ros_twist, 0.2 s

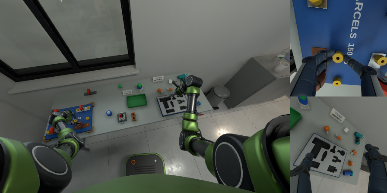R 620 -295 270, 63 -7 -78, 53 -70 48, 126, tips 0 -75 146, 12 74 147, -12 74 147. L 491 604 47, 0 0 -100, 99 16 0, 18, tips 0 18 145, 12 -17 147, -12 -17 147. Base. Camera 104 -3 988, 54 -4 -84, -6 -100 0

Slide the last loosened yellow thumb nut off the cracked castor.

right_twist: {linear: {x: 0.001, y: 0.002, z: 0.000}, angular: {x: 0.00, y: 0.00, z: 0.00}}
right_gripper: {position: 0.126}
right_thumb: {thumb_x: 0.000, thumb_y: 0.000, thumb_z: 0.000}
right_index: {index_x: 0.000, index_y: 0.000, index_z: 0.000}
right_middle: {middle_x: 0.000, middle_y: 0.000, middle_z: 0.000}
left_twist: {linear: {x: 0.012, y: 0.002, z: -0.019}, angular: {x: 0.00, y: 0.00, z: 0.00}}
left_gripper: {position: 0.003}
left_thumb: {thumb_x: 0.000, thumb_y: 0.000, thumb_z: 0.000}
left_index: {index_x: 0.000, index_y: 0.007, index_z: -0.002}
left_middle: {middle_x: 0.000, middle_y: 0.000, middle_z: 0.000}
cmd_vel: {linear: {x: 0.000, y: 0.000}, angular: {z: 0.00}}
